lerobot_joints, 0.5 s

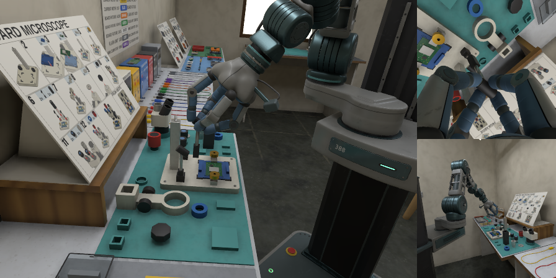R joints 102 -117 16 118 32 22 40, 464 -222 973, 42 -40 -81, 58 -57 58, 25, tips 0 -23 156, 17 0 157, 0 21 156, -15 0 157. Torso joints 596. Base. Camera 868 204 1215, -64 -63 -43, -72 69 7
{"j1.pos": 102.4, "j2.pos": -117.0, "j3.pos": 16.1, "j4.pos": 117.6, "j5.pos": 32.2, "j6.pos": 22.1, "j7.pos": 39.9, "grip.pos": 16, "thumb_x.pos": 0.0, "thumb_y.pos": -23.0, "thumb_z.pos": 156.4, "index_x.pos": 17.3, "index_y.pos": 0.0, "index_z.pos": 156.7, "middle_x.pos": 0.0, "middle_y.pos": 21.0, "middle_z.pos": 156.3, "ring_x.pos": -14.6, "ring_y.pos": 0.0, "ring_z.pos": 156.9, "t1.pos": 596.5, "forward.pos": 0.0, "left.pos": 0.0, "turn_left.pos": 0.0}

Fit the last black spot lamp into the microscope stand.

{"j1.pos": 114.4, "j2.pos": -108.3, "j3.pos": 9.3, "j4.pos": 121.8, "j5.pos": 22.1, "j6.pos": 18.6, "j7.pos": 25.5, "grip.pos": 6, "thumb_x.pos": 0.0, "thumb_y.pos": -14.8, "thumb_z.pos": 153.1, "index_x.pos": 3.3, "index_y.pos": 0.0, "index_z.pos": 149.6, "middle_x.pos": 0.0, "middle_y.pos": 7.9, "middle_z.pos": 150.1, "ring_x.pos": -0.8, "ring_y.pos": 0.0, "ring_z.pos": 148.8, "t1.pos": 595.1, "forward.pos": 0.0, "left.pos": 0.0, "turn_left.pos": 0.0}
